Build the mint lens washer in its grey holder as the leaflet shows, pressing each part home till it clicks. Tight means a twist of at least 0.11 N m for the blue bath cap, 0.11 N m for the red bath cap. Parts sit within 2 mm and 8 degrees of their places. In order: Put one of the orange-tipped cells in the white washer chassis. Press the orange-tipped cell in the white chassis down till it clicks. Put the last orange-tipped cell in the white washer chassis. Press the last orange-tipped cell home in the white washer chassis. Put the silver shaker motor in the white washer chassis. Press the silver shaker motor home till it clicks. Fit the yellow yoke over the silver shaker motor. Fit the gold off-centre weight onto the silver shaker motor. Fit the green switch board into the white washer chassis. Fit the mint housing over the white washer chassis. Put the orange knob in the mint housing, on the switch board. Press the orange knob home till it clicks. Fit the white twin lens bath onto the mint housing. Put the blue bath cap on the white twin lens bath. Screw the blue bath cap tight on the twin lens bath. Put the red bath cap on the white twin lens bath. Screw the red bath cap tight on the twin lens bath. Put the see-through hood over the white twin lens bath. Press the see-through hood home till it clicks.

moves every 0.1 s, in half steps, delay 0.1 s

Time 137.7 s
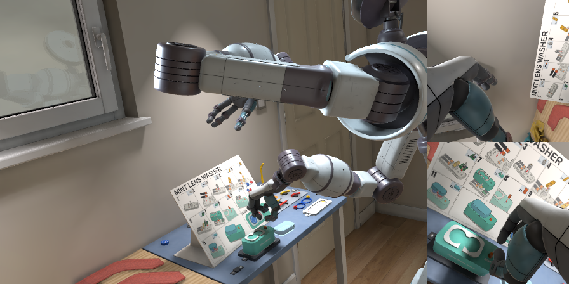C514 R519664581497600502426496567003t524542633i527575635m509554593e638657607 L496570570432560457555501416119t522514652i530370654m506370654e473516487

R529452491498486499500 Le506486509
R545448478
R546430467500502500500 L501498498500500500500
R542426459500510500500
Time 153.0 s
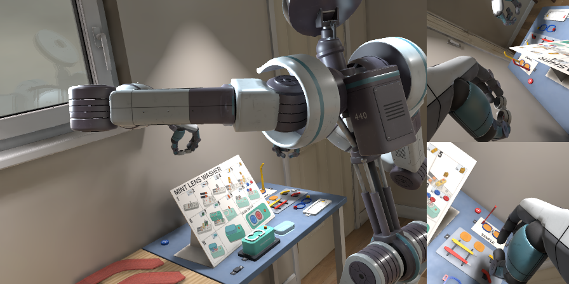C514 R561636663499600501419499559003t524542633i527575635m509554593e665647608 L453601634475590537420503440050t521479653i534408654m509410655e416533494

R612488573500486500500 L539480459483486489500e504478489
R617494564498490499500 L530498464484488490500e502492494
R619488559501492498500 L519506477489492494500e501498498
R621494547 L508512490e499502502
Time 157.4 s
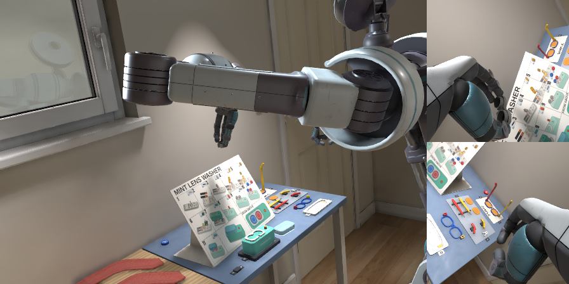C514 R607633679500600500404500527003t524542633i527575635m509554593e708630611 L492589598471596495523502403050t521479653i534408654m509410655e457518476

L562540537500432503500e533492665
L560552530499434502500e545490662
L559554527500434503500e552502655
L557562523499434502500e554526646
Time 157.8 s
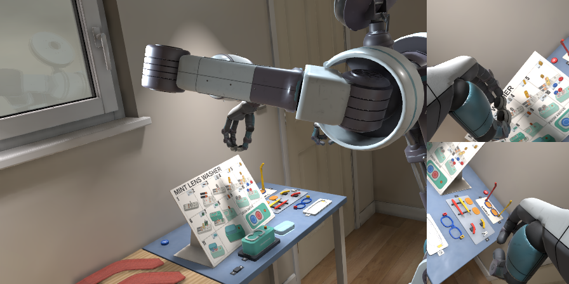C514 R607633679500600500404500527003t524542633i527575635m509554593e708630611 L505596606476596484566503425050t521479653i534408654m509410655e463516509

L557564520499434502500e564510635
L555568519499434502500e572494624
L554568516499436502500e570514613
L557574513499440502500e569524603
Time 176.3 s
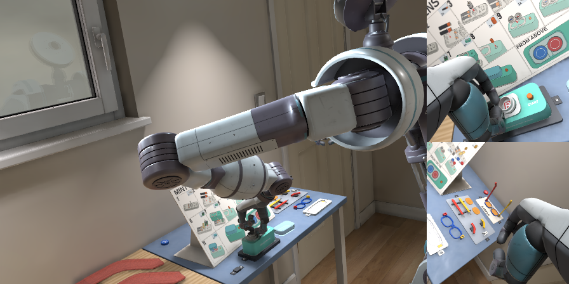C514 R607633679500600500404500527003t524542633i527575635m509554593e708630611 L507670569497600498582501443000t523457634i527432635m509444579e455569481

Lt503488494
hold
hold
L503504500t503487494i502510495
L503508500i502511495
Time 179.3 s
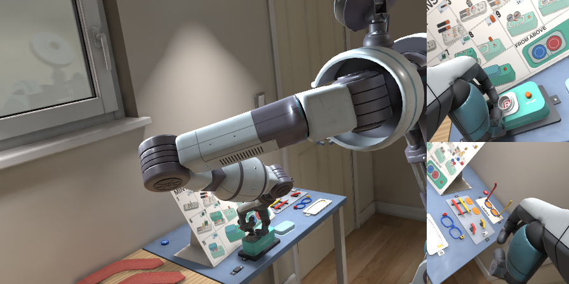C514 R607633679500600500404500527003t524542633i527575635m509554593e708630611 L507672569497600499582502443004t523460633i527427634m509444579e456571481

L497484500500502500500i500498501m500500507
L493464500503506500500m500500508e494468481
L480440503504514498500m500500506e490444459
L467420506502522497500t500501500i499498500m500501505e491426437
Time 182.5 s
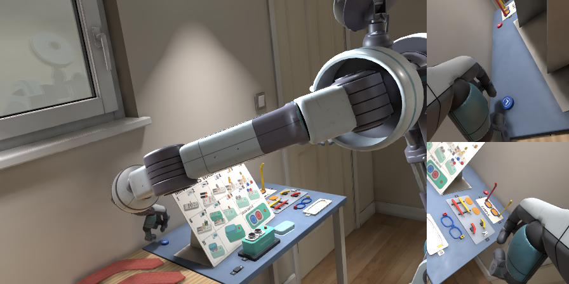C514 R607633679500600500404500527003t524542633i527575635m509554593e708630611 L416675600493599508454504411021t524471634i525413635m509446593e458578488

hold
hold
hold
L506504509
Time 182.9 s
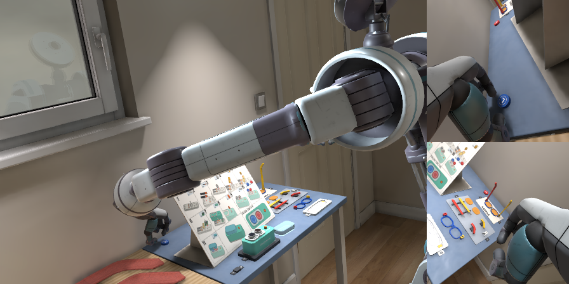C514 R607633679500600500404500527003t524542633i527575635m509554593e708630611 L417680601492599508453504412021t524471634i525413635m509446593e459580490

L513508516
L518518523500498500500
L517524522
L510528514
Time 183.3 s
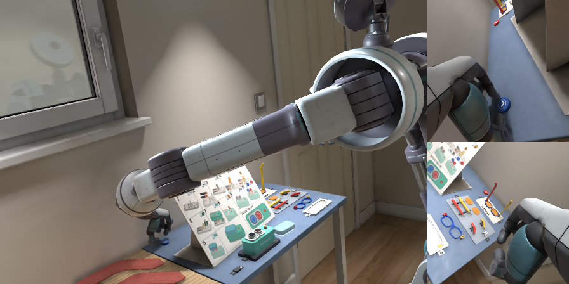C514 R607633679500600500404500527003t524542633i527575635m509554593e708630611 L419682603492599508453504412021t524471634i525413635m509446593e459581492

L502528504
L500522500
L500514500
L500504500
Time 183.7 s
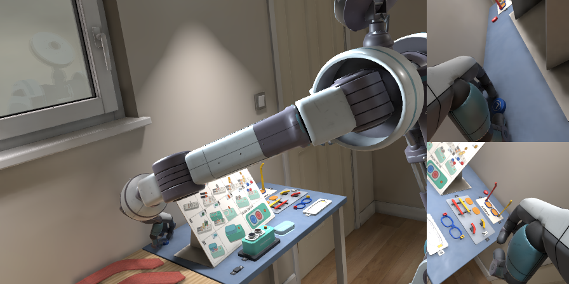C514 R607633679500600500404500527003t524542633i527575635m509554593e708630611 L420687605492599508454504412021t524471634i525413635m509446593e461585495

hold
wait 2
L500504500
hold
L500506500
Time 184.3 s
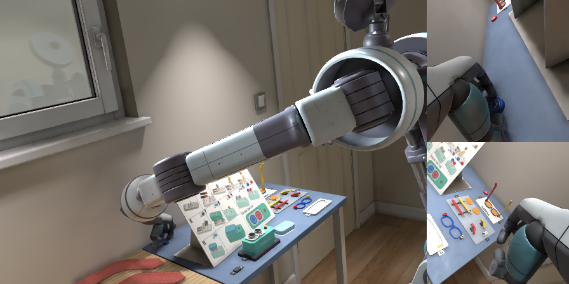C514 R607633679500600500404500527003t524542633i527575635m509554593e708630611 L420688605492599508454504412021t524471633i525413635m509446593e461586495

hold
Lt501501500
hold
L500504500
L500498500
L500494500t500499500i500501500
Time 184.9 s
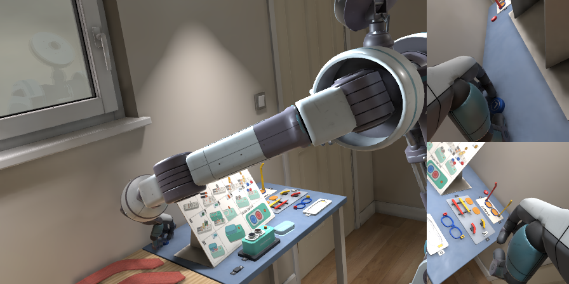C514 R607633679500600500404500527003t524542633i527575635m509554593e708630611 L420688605492599508453504412022t524471633i525413635m509446593e462586495

Lt500495500i501505500
hold
L500498500t500496500i501505500
Li500505500
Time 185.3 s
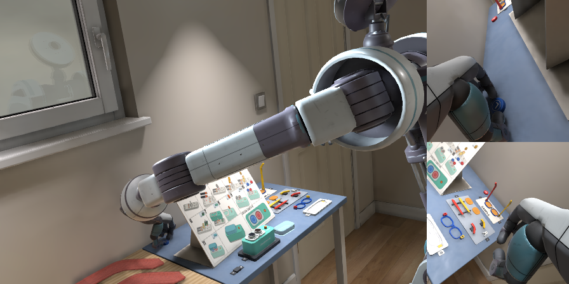C514 R607633679500600500404500527003t524542633i527575635m509554593e708630611 L420687605492599508453504412016t524467633i526417635m509446593e461585495

Lt500498500
Lt499500500i500501500
Lt500500499i500501499m500500499
Lt500499499i500502499m500500496
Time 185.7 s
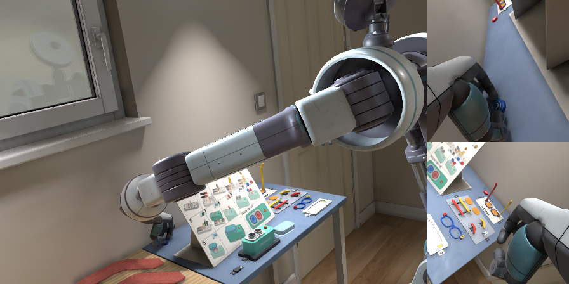C514 R607633679500600500404500527003t524542633i527575635m509554593e708630611 L420687605492599508453504412013t524466633i526420635m509446593e461585494

hold
L500500500t501497499i501503499m500500496
L500494500m500500496e497490500
L500484500i500504499m500500496e495482497
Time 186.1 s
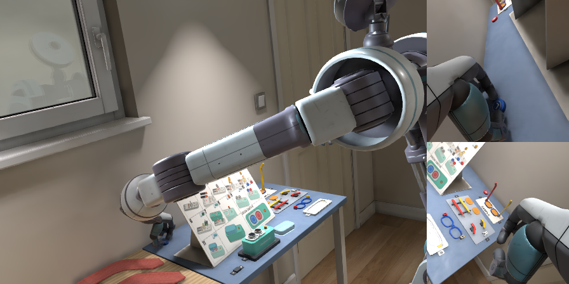C514 R607633679500600500404500527003t524542633i527575635m509554593e708630611 L420687605492599508453504412012t524466633i526420635m509446588e461585494

L500466497i500504499m500500496e491474489
L500452490t499499500i500503500e487468476
L501426478500500497500e478452458
L501402467498498496500m500500501e475436441
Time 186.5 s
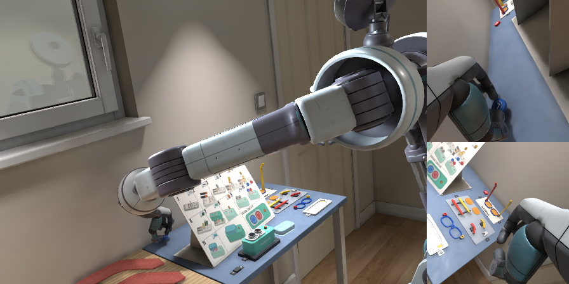C514 R607633679500600500404500527003t524542633i527575635m509554593e708630611 L420679604492599508453504412012t525465633i526421636m509446584e459580492

L506382460498496496500e476424429
L510372461499494494500e480418427
L516374460499490494500t500498499i501503498e486418426
L522378462498488496500i501504498m500500498e491422425
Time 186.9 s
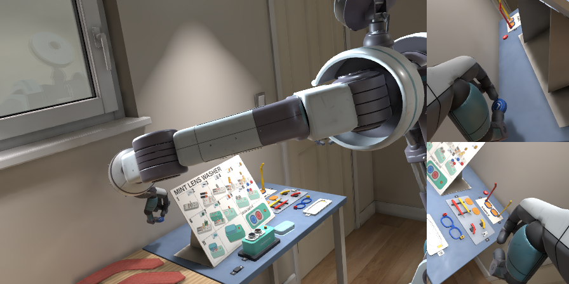C514 R607633679500600500404500527003t524542633i527575635m509554593e708630611 L422655596494600507457504410012t524465633i526421636m509446585e455565478

L524372463498484496500m500499497e497420424
L531378463498482496500t500497498e503424426
L535382464498478496500m500499497e507426427
L543384464500474497500e512428428
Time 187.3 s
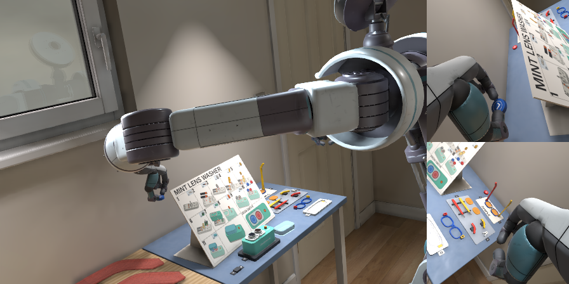C514 R607633679500600500404500527003t524542633i527575635m509554593e708630611 L427630589495600506468504405012t524465633i526421636m509445582e454549462

L558402460500468497500t500497499m500500498e518434419
L572416458500464497500e522438420
L583448458499462494500
L591478461499460494500
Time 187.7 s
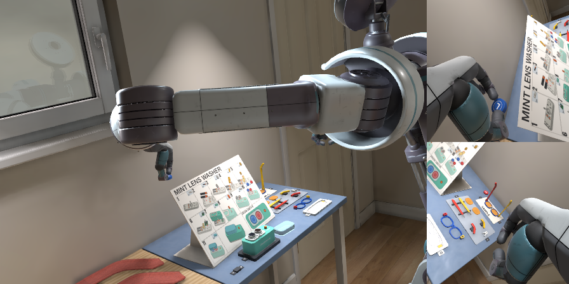C514 R607633679500600500404500527003t524542633i527575635m509554593e708630611 L440610580495600505491504400012t524465633i526421636m509445579e457535446

L594514464498460496500e514506449
L592530470500460497500e509534460
L591548471500458497500e504550471
L590554473501454498500
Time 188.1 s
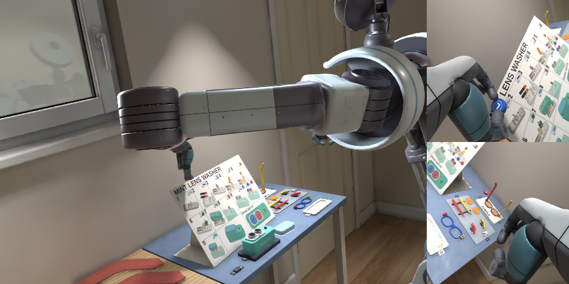C514 R607633679500600500404500527003t524542633i527575635m509554593e708630611 L459614573496600503520503402012t524465633i526421636m509445579e460534435

L587564473500450500500
L583568476499448502500
L575572480498446503500
L568576484498442503500e476542583
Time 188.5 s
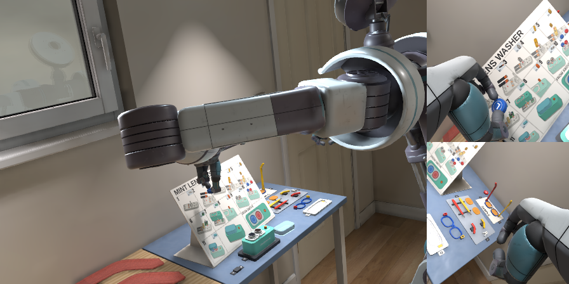C514 R607633679500600500404500527003t524542633i527575635m509554593e708630611 L477626567495600501553504415012t524465633i526421636m509445579e459544436

L561582487496442502500e475548605
L558584487495442504500e479558620
L556588486492442504500e486570627
L560588488492444504500e494572633
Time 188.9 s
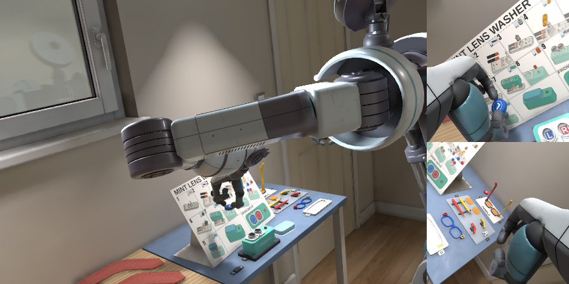C514 R607633679500600500404500527003t524542633i527575635m509554593e708630611 L489643564494600497583504444012t524465633i526421636m509445579e455554454

L560588491493450503500e504572630
L559586493493456503500e511576616
L550572491494464501500e517572588
L539556493494474501500
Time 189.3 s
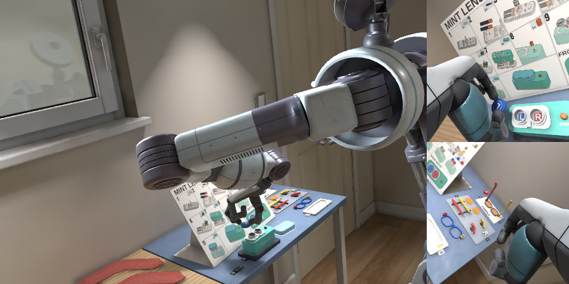C514 R607633679500600500404500527003t524542633i527575635m509554593e708630611 L502660562494600492597504475012t524465633i526421636m509445579e455569478

L524534497497484500500
hold
Lt500498499
Lt500499499i500503498m500500501
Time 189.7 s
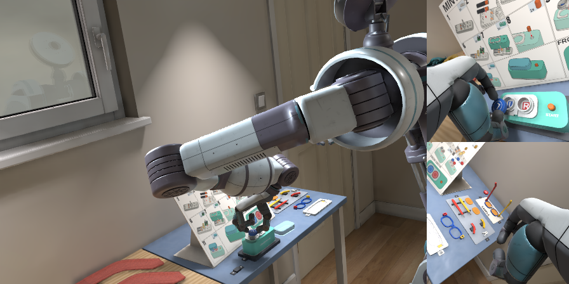C514 R607633679500600500404500527003t524542633i527575635m509554593e708630611 L506666561495599491599504485012t524465633i526421636m509445579e458578487

Li500503499m500501503
L498502506m500501504
L495504518499500502500m500500504
L494506523
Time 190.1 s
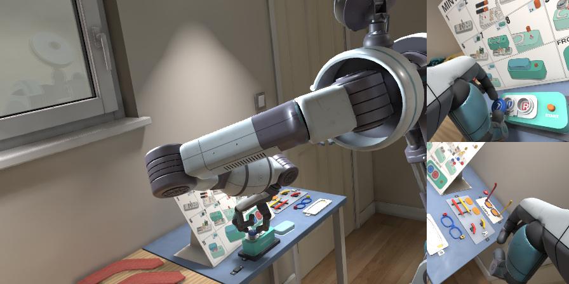C514 R607633679500600500404500527003t524542633i527575635m509554593e708630611 L505666562495599491599504484012t524465633i526421636m509446583e458578487

L496506517
L500506507
L500506503502502501500
L500506500
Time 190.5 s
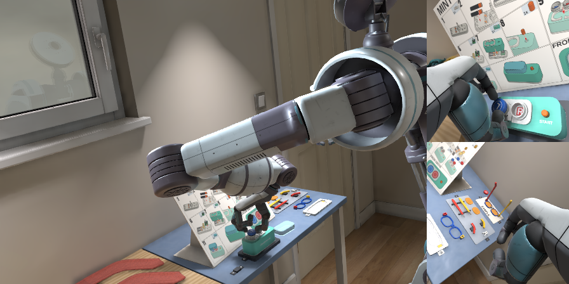C514 R607633679500600500404500527003t524542633i527575635m509554593e708630611 L505667565494599490599504484012t524465633i526421636m509445584e458579490

L500506500
L498506499
L498506499
hold
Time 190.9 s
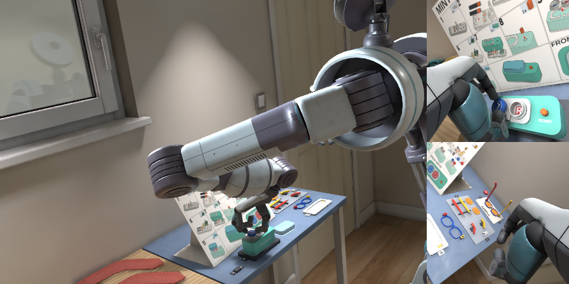C514 R607633679500600500404500527003t524542633i527575635m509554593e708630611 L505668565494599491599505484012t524465633i526421636m509445584e459579490

L498504499
L499502502t500498499m500501501
L500502500
Le501496506
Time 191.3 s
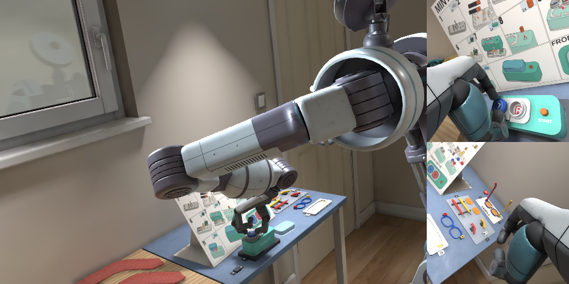C514 R607633679500600500404500527003t524542633i527575635m509554593e708630611 L504669565494599491599505484012t524465633i526421636m509445585e459580489

L500502500
Li501504499
hold
hold
Lt500499500i500502500
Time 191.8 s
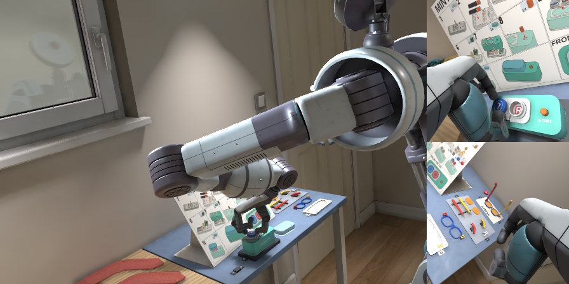C514 R607633679500600500404500527003t524542633i527575635m509554593e708630611 L504669565494599491599505484012t524465633i526421636m509446585e459579490

Lt499500500i499500500
Lt500501500i500499500
hold
Lt500502500i500498500
Lt500502500i499497500
Lt500505500i499494500m500500501
Lt500503500m500500504
Lt500501500m500500505
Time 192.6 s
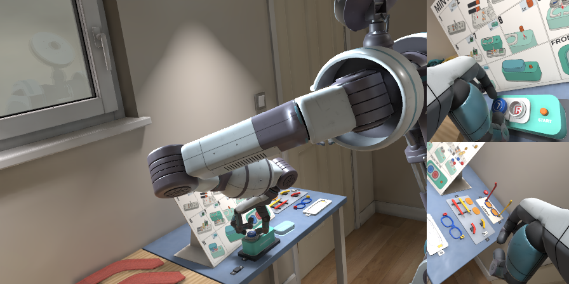C514 R607633679500600500404500527003t524542633i527575635m509554593e708630611 L504669565494599491599505484018t524470633i525416636m509446586e459579490

Lm500500505
L502504501503498500500m500500504
L503506500508496499500
L503508500512494496500
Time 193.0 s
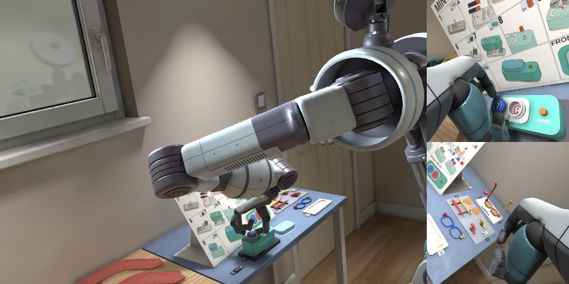C514 R607633679500600500404500527003t524542633i527575635m509554593e708630611 L505670565494599491599505484019t524470633i525414636m509446592e459579490

L503508500513492495500
L503508500511494495500
L503504500506498499500
L500500500
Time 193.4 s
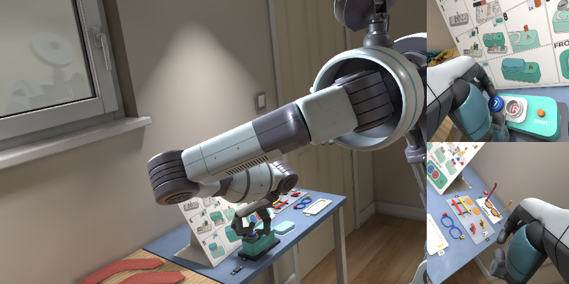C514 R607633679500600500404500527003t524542633i527575635m509554593e708630611 L505672565497600500599503489019t524470633i525414636m509446593e459582486

hold
Li500501499
Lt500496500i501505499
Lt500495500i501505500
L499500502500502500500i500499500
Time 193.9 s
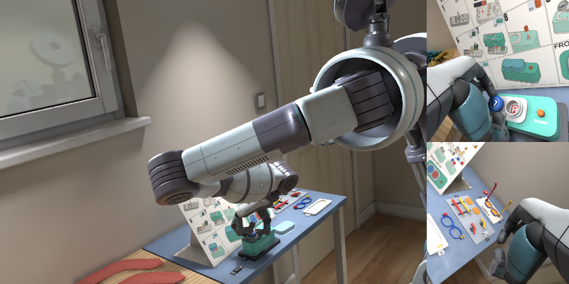C514 R607633679500600500404500527003t524542633i527575635m509554593e708630611 L505671565497600500599503489018t524469633i525415635m509446593e459582485

Li500498500
L500500500500530500500t500501500i500503499e490472483
L497500500498572499500t500498498i501508498m500500497
L497500500497604500500t501495498i502510497m500501496e477414422
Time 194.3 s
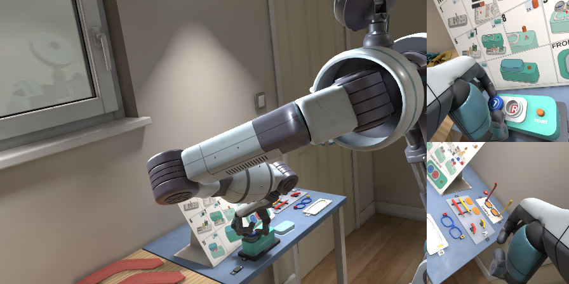C514 R607633679500600500404500527003t524542633i527575635m509554593e708630611 L505672566496600500598503481014t524465633i526416635m509446593e458580484

L498500499497616500500t501494497i501508497
L500498500497616498500t501492498i501508498m500500496e486406412
L500498500497614498500m500500496e491408430
L500496503500588497500t500496499i501504499m500500499
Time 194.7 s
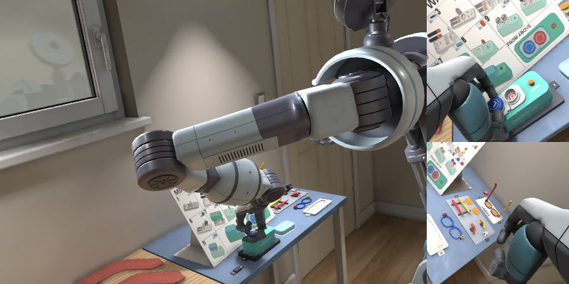C514 R607633679500600500404500527003t524542633i527575635m509554593e708630611 L505672566495600499558502418012t525465632i526419635m509447588e454563469

L500498500501544496500t500501500i500500499m500500503e500470468
L500500500501512496500m500500503e503502478
L501500498t500501499i500499499e504514481
L501500498501476498500t500501499
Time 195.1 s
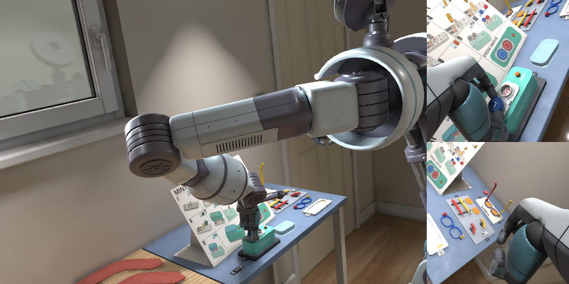C514 R607633679500600500404500527003t524542633i527575635m509554593e708630611 L505672566496600500522501402014t524466633i526418635m509447589e454555463

L501500498503434500500t500502500i500499500e505564511
L501500498503402500500t500503500i500498500e507584542
L503500500503388502500t500501500e511592574
L503498500503384502500e516592592
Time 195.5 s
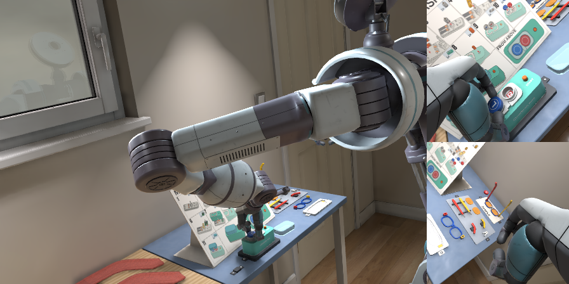C514 R607633679500600500404500527003t524542633i527575635m509554593e708630611 L505672566498600500557501418017t524469633i526416635m509447589e455566464

L504502498503386502500i500499500m500500501e520582607
L504504498500404503500t500498501i500502501m500499504e520566593
L502498501499446504500t500496501i500505501
Li500505500
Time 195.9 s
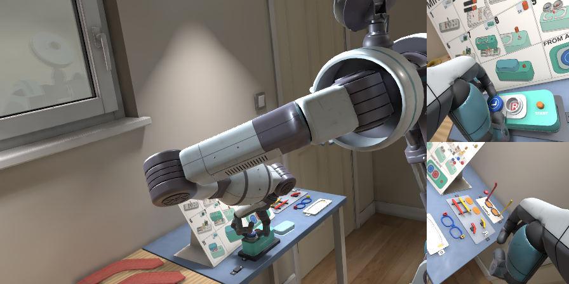C514 R607633679500600500404500527003t524542633i527575635m509554593e708630611 L505672565498600501598502481017t524468633i526415635m509446590e458581481

Lt500496500i500499499
L501500498499518502500t500500499i501503498
L500500500497560500500t500497498i501507498m500500496e483450461
L496500502497598500500t500495498i501510497e476418429
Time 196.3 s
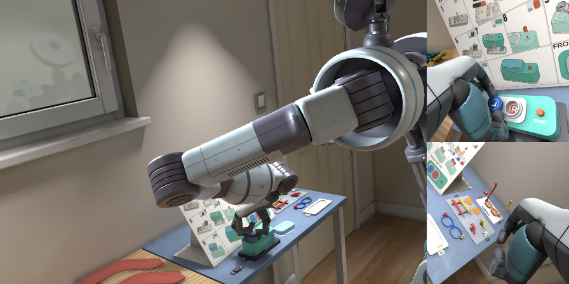C514 R607633679500600500404500527003t524542633i527575635m509554593e708630611 L505672565497600500599503484014t524465633i526416635m509446593e459582483

L497498500497614500500t500494498m500500496
L498498499498616499500t500492497i501508497m500500496e484410408
L498498499498614499500m500500496
L497498500500600497500t500495498i501505498m500500498e495416448
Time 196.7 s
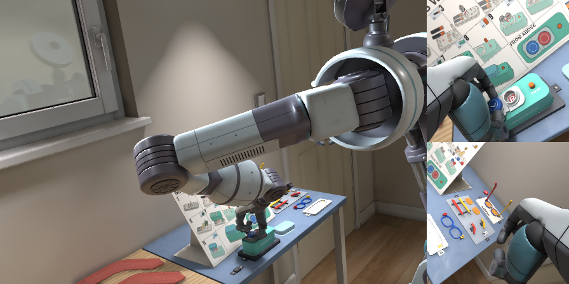C514 R607633679500600500404500527003t524542633i527575635m509554593e708630611 L505672566496600499563502422012t525465633i526420635m509446588e455566469

L500498500500558497500t500499500i500502500m500500502e499454467
Lt500501500i500501500m500500503e502492477
L501500498t500502500i500500499e502516480
L498498499501486498500i500499499e504524483
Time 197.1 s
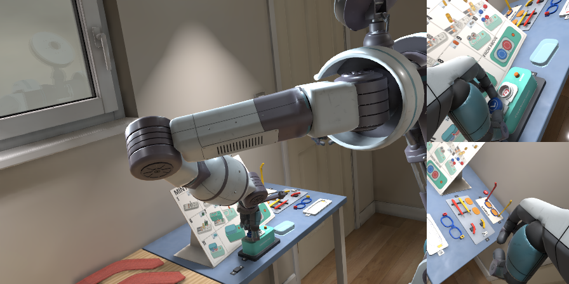C514 R607633679500600500404500527003t524542633i527575635m509554593e708630611 L505672566496600500522501402013t525465633i526419636m509446587e454556462

L498500499503448500500t500502500
L501498498503412500500t500503500i500498500e507576532
L504502498503394500500i500498500e507586566
L503500500503390502500t500501500i500498500e512586587
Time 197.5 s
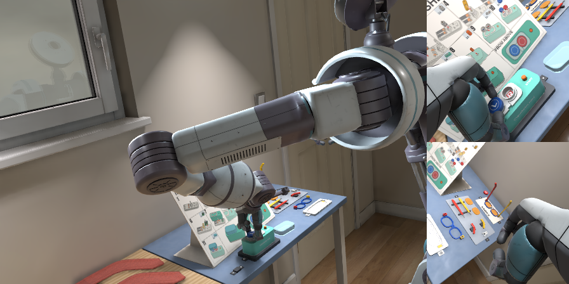C514 R607633679500600500404500527003t524542633i527575635m509554593e708630611 L505672566497600500552501415017t525468633i526417635m509446588e455566462

L503500500503388502500t500499500e518582599
L504502498502392504500i500501500m500500505e523574602
L503500500499428504500t499496500i500504500
Lt500495500i499500500
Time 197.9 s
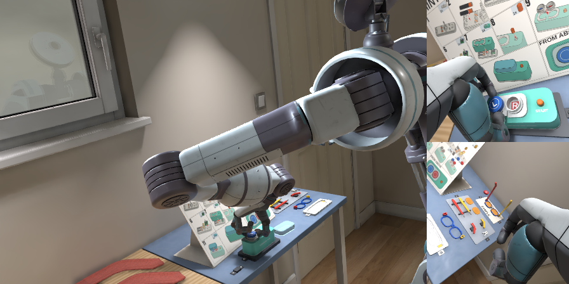C514 R607633679500600500404500527003t524542633i527575635m509554593e708630611 L505672565498600501597502476018t525469633i526415635m509446590e458582479

Li500499500
L501502498499506502500t500501500i500501500
L499502502500542500500t500500499i501504499m500500499e486464475
L498500503497586500500t500497499i501507498m500501496
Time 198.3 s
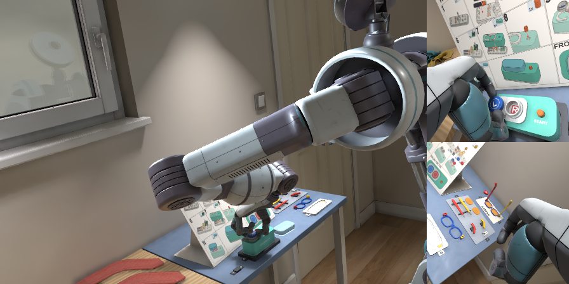C514 R607633679500600500404500527003t524542633i527575635m509554593e708630611 L505671565497600500599503488014t524465633i525415635m509446593e460585483

L497498500497610500500t501494498i502509497e475410414
L498498499498616499500i501507497m500500496
L500498500497616498500t501493498i501508498m500500496e488406413
L499498502497610498500i501506498e492408438
